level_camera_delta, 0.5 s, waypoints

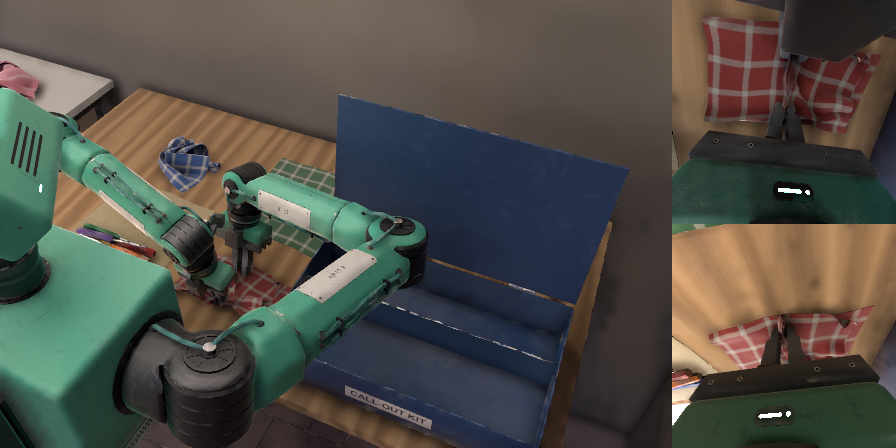R -196 1025 933, -11 97 -20, 88 0 -48, 11. L -235 1025 860, 13 97 21, 88 -1 -48, 5. Base. Camera 1041, 0 69 72, 100 -1 0

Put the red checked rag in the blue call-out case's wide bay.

R500504500500500500493 L500504500500500500495 B500500500
